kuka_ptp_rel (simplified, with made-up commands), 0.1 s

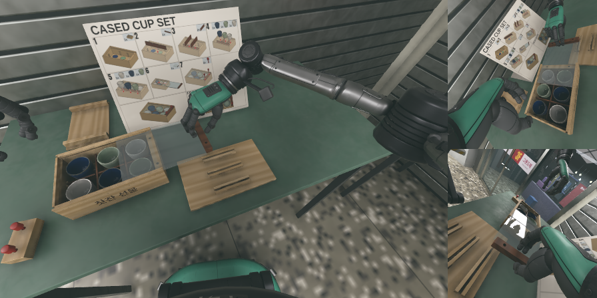R joints 80 30 -78 77 123 -69 -75, 492 13 874, -8 24 -97, -34 91 26, 26, tips 15 27 124, 23 68 125, 7 68 125, -10 42 58, -21 38 56. L joints 120 108 -95 135 95 -68 2, 378 330 1001, -1 0 -100, -90 43 0, 34, tips 15 -22 124, 24 -71 125, 6 -72 125, -9 -40 66, -22 -39 59. Torso joints 217. Base. Camera 146 -9 1257, 58 -8 -81, -10 -99 2

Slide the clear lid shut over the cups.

R: GRIP(29.5)
R: SET_little({little_x 0.6, little_y -0.1, little_z 1.4})
